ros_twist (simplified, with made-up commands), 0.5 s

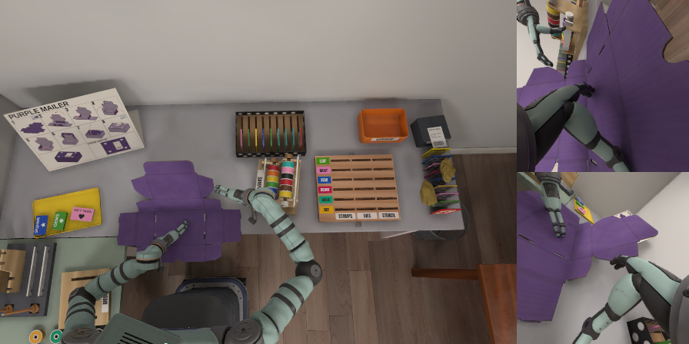R 545 -177 887, 7 18 -98, 44 88 19, 81, tips 12 -31 89, 18 110 90, 3 111 90. L 426 81 798, 38 25 -89, -58 81 -2, 81, tips 12 31 89, 18 -111 89, 4 -111 91. Base. Camera 276 -283 2206, 27 0 -96, -3 -100 -1

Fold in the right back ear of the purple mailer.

right_twist: {linear: {x: -0.006, y: 0.012, z: -0.081}, angular: {x: -0.21, y: 0.29, z: -0.53}}
right_gripper: {position: 0.081}
right_thumb: {thumb_x: 0.000, thumb_y: 0.000, thumb_z: 0.000}
right_index: {index_x: 0.000, index_y: 0.000, index_z: 0.000}
right_middle: {middle_x: 0.000, middle_y: 0.000, middle_z: 0.000}
left_twist: {linear: {x: 0.000, y: 0.000, z: 0.000}, angular: {x: 0.00, y: 0.00, z: 0.00}}
left_gripper: {position: 0.081}
left_thumb: {thumb_x: 0.003, thumb_y: 0.000, thumb_z: 0.001}
left_index: {index_x: 0.002, index_y: 0.001, index_z: 0.002}
left_middle: {middle_x: 0.000, middle_y: 0.000, middle_z: 0.000}
cmd_vel: {linear: {x: 0.000, y: 0.000}, angular: {z: 0.000}}
